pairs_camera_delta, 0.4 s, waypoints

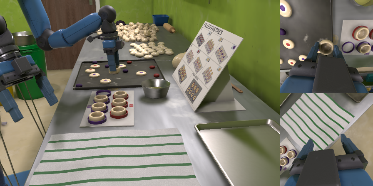R -249 35 697, 49 87 2, -53 32 -79, 94. L -111 -117 1286, 10 93 35, -18 37 -91, 50. Base. Camera 456, -1 -93 -37

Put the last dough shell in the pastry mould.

L: position x=-36 y=+49 z=-91 rotation rx=-0.3 ry=-0.4 rz=+0.8 grip=-1 | base forward=+0 left=+0 turn_left=+0.0
